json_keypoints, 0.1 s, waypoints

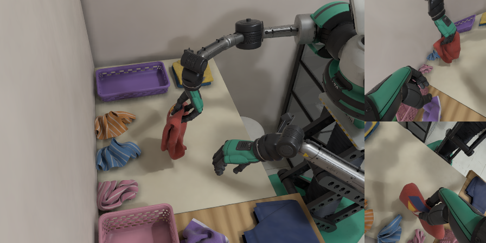R 636 -80 962, 65 -5 -75, -75 7 -66, 2, tips 17 36 126, 22 53 126, 4 54 126, -12 45 121, -28 49 110. L 542 206 1004, 11 -9 -99, -81 57 -14, 20, tips 15 -30 125, 21 -64 125, 4 -65 125, -13 -65 122, -28 -67 109. Base. Camera 795 781 1772, -14 -71 -69, -98 20 0
{"right": {"points": [557.2, -74.1, 1052.6, 644.1, -81.2, 969.4, 627.3, -79.7, 954.7], "thumb": [16.6, 36.2, 125.9], "index": [21.6, 53.0, 126.4], "middle": [3.7, 54.2, 126.0], "ring": [-12.3, 45.1, 120.7], "little": [-27.6, 48.9, 109.5]}, "left": {"points": [528.1, 216.8, 1123.2, 525.4, 217.8, 1001.6, 557.8, 195.2, 1007.2], "thumb": [15.1, -29.6, 124.6], "index": [20.6, -64.2, 125.0], "middle": [4.1, -64.8, 125.1], "ring": [-12.7, -65.0, 121.7], "little": [-27.8, -67.1, 109.5]}, "base": [0.0, 0.0, 0.000]}

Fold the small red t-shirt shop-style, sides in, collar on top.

{"right": {"points": [547.2, -74.2, 1035.5, 632.9, -81.7, 951.3, 617.8, -80.3, 938.2], "thumb": [17.6, 63.2, 115.5], "index": [19.5, 39.0, 120.8], "middle": [4.1, 47.4, 122.6], "ring": [-12.0, 45.9, 121.1], "little": [-27.8, 49.2, 109.5]}, "left": {"points": [527.6, 216.6, 1123.8, 525.1, 217.8, 1002.2, 557.5, 195.2, 1007.8], "thumb": [14.6, -29.4, 123.9], "index": [20.7, -64.1, 125.0], "middle": [4.1, -64.7, 125.1], "ring": [-12.7, -64.9, 121.7], "little": [-27.7, -67.8, 109.4]}, "base": [-0.4, -0.5, 0.000]}
